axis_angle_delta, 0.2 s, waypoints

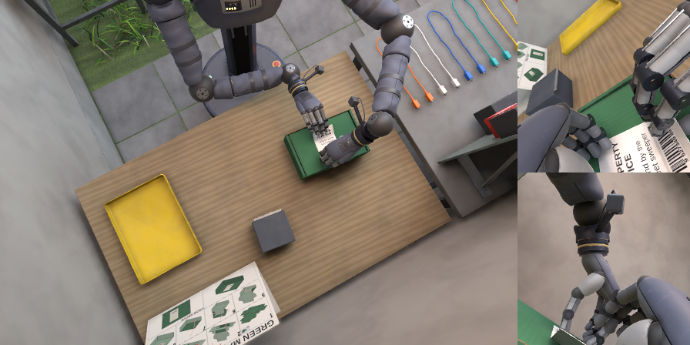R 503 195 114, 84 20 -50, 49 11 87, 26, tips 15 25 125, 21 66 126, 4 66 126, -13 67 122, -27 68 110. L 590 211 95, 1 -1 -100, -30 95 -2, 36, tips 21 -20 125, 21 -71 125, 4 -71 125, -12 -72 121, -27 -73 109. Base. Camera 775 -76 1174, -15 3 -99, 20 98 0

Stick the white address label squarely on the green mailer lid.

right position: -0.3 -0.1 0.1; rotation: -0.27 0.96 0.03 0.4; gripper: 2.3; thumb: -0.1 0.3 0.0; index: 0.0 0.0 0.0; middle: 0.0 0.0 0.0; ring: 0.0 0.0 0.0; little: 0.0 -0.1 0.0
left position: 0.0 0.4 -1.3; rotation: -0.89 0.11 -0.44 0.5; gripper: 4.2; thumb: -1.0 0.6 0.1; index: 0.0 0.0 0.0; middle: 0.0 0.0 -0.1; little: 0.0 0.0 0.0
base: 0.0 0.0 0.0
